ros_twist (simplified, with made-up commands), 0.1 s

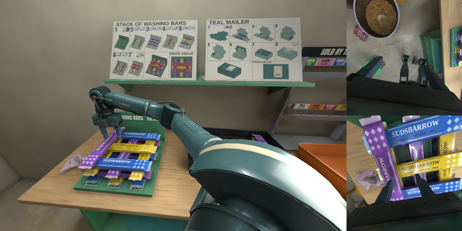R 584 -282 168, 2 -1 -100, -86 -50 -2, 59. L 423 228 361, 0 0 -100, 0 -100 0, 110. Base. Head -55 26. Camera 82 -75 505, 52 -74 -44, -82 -57 0

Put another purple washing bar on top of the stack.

right_twist: {linear: {x: -0.200, y: -0.127, z: 0.002}, angular: {x: 0.02, y: 0.00, z: -0.04}}
right_gripper: {position: 0.059}
left_twist: {linear: {x: 0.000, y: 0.000, z: 0.000}, angular: {x: 0.00, y: 0.00, z: 0.00}}
left_gripper: {position: 0.110}
cmd_vel: {linear: {x: 0.000, y: 0.000}, angular: {z: 0.00}}
head: {pan: 0.00, tilt: 0.00}
